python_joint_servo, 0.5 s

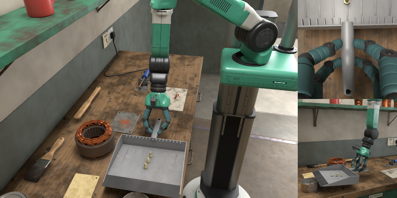R joints 63 50 127 107 25 -81, 339 -325 82, 43 3 -90, 3 -100 -2, 15, tips 19 -15 146, 18 17 146, -18 16 146, -18 -14 145. Torso joints 938. Camera 1055 -160 724, -80 -21 -56, -24 97 -3
arm.servo_j([1.101, 0.875, 2.221, 1.870, 0.433, -1.416])
arm.gripper.move(0.015)
arm.move_thumb(0.019, -0.015, 0.146)
arm.move_index(0.018, 0.017, 0.146)
arm.move_middle(-0.018, 0.016, 0.146)
arm.move_ring(-0.018, -0.014, 0.145)
torso.move(0.938)

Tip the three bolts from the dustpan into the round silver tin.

arm.servo_j([1.096, 0.883, 2.207, 1.869, 0.452, -1.409])
arm.gripper.move(0.000)
arm.move_thumb(0.019, 0.016, 0.128)
arm.move_index(0.018, -0.025, 0.119)
arm.move_middle(-0.018, -0.027, 0.118)
arm.move_ring(-0.018, 0.025, 0.119)
